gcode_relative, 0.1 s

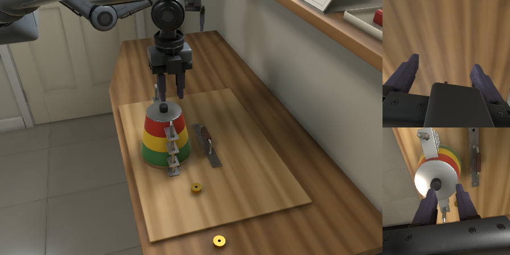R 368 -264 206, 0 0 -100, 100 -4 0, 34. L 616 336 119, 0 0 -100, 91 -42 0, 94. Base. Camera 172 -986 673, 26 75 -61, 95 -32 0

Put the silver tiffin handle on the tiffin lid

T1 G91 G1 X16.6 Y-3.1 Z-4.4
